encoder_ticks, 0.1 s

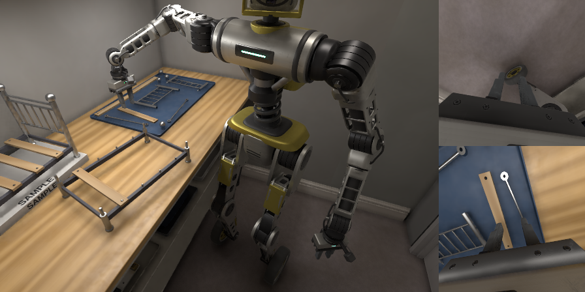R joints 88 118 -113 96 -91 67 60, 159 -606 890, -1 2 -100, 99 14 -1, 39. L joints -33 18 -1 65 -154 33 -147, 50 349 512, 0 0 -100, 71 -71 0, 30. Torso joints 468. Base. Camera 687 343 1430, -62 -49 -62, -62 78 0
3048,3390,768,3138,1017,2809,2728,39,1673,2250,2032,2784,300,2422,381,30,468,0,0,2048

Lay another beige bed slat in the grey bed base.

3051,3413,757,3068,1032,2791,2638,39,1669,2250,2033,2793,298,2427,383,30,466,0,0,2048
